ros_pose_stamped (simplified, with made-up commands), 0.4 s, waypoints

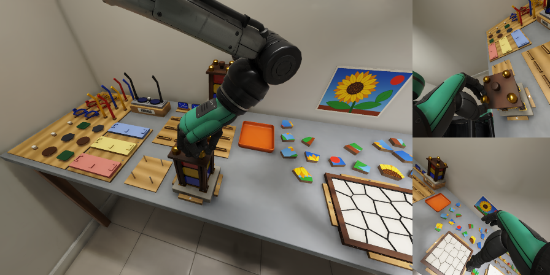R 408 -364 418, 1 0 -100, 100 -1 1, 96, tips 15 -12 123, 21 106 124, 4 106 125, -13 107 122, -28 104 102. L 404 68 192, 0 0 -100, 21 -98 0, 14, tips 15 -31 124, 24 -62 125, 7 -59 125, -10 -43 56, -22 -41 51. Base. Head 9 33. Camera 162 13 461, 72 13 -68, 15 -99 -3
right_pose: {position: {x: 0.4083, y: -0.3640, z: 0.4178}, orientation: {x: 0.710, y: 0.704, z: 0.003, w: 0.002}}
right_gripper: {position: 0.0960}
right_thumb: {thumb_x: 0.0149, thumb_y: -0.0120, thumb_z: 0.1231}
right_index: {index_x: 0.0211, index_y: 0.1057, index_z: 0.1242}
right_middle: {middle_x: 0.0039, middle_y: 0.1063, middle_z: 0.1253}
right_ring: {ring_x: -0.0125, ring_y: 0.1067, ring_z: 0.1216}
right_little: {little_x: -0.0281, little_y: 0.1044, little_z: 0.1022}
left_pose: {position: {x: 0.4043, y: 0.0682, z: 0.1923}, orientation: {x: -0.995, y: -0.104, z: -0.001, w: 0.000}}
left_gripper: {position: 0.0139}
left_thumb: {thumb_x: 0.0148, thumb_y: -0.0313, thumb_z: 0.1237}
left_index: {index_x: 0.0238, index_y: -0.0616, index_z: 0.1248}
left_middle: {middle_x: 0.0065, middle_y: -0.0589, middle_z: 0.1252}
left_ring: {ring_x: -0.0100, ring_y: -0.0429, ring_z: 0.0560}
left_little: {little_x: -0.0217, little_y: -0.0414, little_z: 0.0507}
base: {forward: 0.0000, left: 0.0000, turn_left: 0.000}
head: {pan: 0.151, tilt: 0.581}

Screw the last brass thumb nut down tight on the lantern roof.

right_pose: {position: {x: 0.4082, y: -0.3638, z: 0.4179}, orientation: {x: 0.710, y: 0.704, z: 0.002, w: 0.002}}
left_pose: {position: {x: 0.4042, y: 0.0681, z: 0.1844}, orientation: {x: -0.995, y: -0.104, z: 0.000, w: 0.000}}
left_gripper: {position: 0.0000}
left_thumb: {thumb_x: 0.0158, thumb_y: -0.0408, thumb_z: 0.1212}
left_index: {index_x: 0.0226, index_y: -0.0562, index_z: 0.1232}
left_middle: {middle_x: 0.0064, middle_y: -0.0546, middle_z: 0.1233}
left_ring: {ring_x: -0.0103, ring_y: -0.0423, ring_z: 0.0563}
left_little: {little_x: -0.0213, little_y: -0.0415, little_z: 0.0507}
base: {forward: 0.0001, left: 0.0000, turn_left: 0.000}
